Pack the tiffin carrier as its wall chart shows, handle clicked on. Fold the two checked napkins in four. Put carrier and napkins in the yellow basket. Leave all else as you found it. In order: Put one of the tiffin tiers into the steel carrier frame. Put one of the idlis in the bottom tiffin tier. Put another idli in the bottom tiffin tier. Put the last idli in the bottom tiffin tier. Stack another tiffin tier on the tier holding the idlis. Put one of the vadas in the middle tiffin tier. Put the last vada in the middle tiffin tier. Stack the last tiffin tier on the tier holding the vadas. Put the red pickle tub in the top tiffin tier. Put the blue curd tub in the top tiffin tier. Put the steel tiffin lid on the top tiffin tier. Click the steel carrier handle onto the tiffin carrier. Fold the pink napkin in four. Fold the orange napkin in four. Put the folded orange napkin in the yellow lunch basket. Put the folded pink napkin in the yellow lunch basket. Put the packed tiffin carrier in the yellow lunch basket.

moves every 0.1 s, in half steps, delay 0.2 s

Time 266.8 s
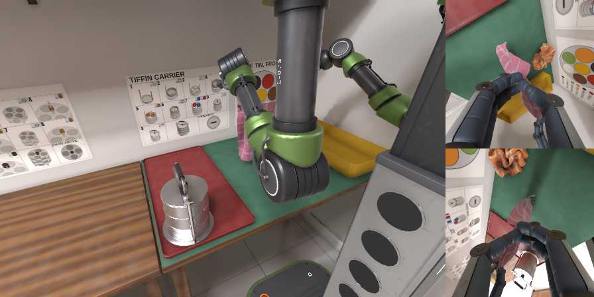C530 R564563465456589516573545450000t500496641i512504644m488503644e634559376 L519563445517588544512454588000t500504646i512496646m488496648e531559331

hold
hold
hold
hold
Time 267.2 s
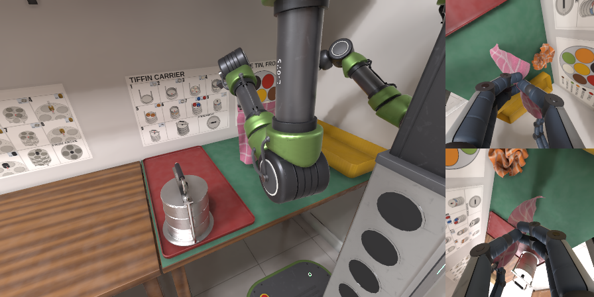C530 R564563465456589516573545450000t500496641i512504644m488503644e634559376 L519563445517588544512454588000t500504646i512496646m488496648e531559331

hold
hold
hold
hold
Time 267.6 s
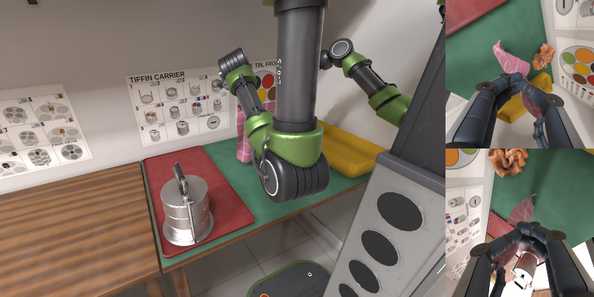C530 R564563465456589516573545450000t500496641i512504644m488503644e634559376 L519563445517588544512454588000t500504646i512496646m488496648e531559331

hold
hold
hold
hold
